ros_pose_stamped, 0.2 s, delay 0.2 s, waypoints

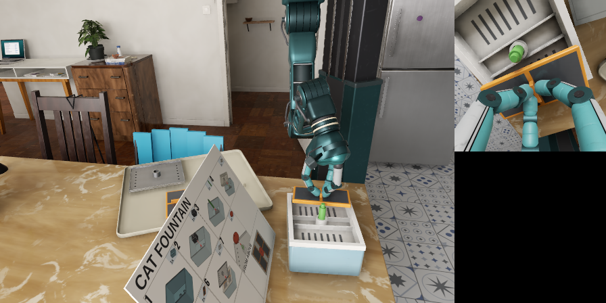R 225 423 134, 1 2 -100, 8 -100 -2, 3, tips 0 -4 151, 13 8 152, -8 5 149. Base. Camera 614 988 592, -22 -86 -46, -96 28 -6
pose: {position: {x: 0.2249, y: 0.4225, z: 0.1342}, orientation: {x: -0.999, y: -0.042, z: -0.004, w: 0.008}}
gripper: {position: 0.0029}
thumb: {thumb_x: 0.0000, thumb_y: -0.0044, thumb_z: 0.1514}
index: {index_x: 0.0131, index_y: 0.0076, index_z: 0.1517}
middle: {middle_x: -0.0083, middle_y: 0.0048, middle_z: 0.1490}
base: {forward: 0.0000, left: 0.0000, turn_left: 0.000}

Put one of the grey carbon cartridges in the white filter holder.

pose: {position: {x: 0.2275, y: 0.4243, z: 0.1279}, orientation: {x: -0.996, y: -0.087, z: -0.019, w: -0.004}}
gripper: {position: 0.0000}
thumb: {thumb_x: 0.0000, thumb_y: 0.0041, thumb_z: 0.1467}
index: {index_x: 0.0020, index_y: 0.0005, index_z: 0.1458}
middle: {middle_x: -0.0029, middle_y: 0.0016, middle_z: 0.1461}
